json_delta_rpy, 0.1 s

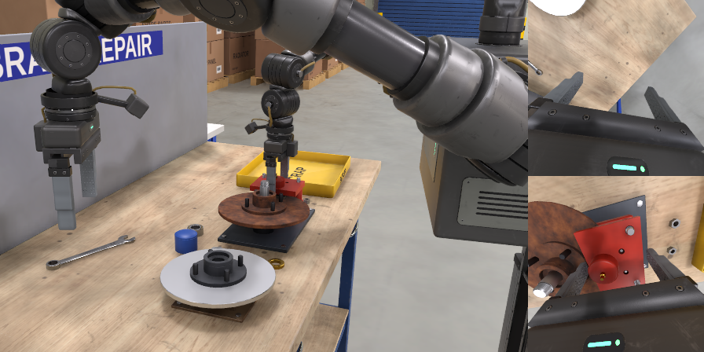R 460 -358 97, 0 0 -100, -12 -99 0, 103. L 620 313 271, 0 0 -100, -27 96 0, 110. Base. Camera 234 946 544, 19 -93 -31, -98 -21 3

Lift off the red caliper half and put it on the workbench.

{"right": {"position": {"x": 0.1, "y": 0.2, "z": -0.3}, "rotation": {"roll": 0.0, "pitch": 0.0, "yaw": -0.5}, "grip": 0.57}}
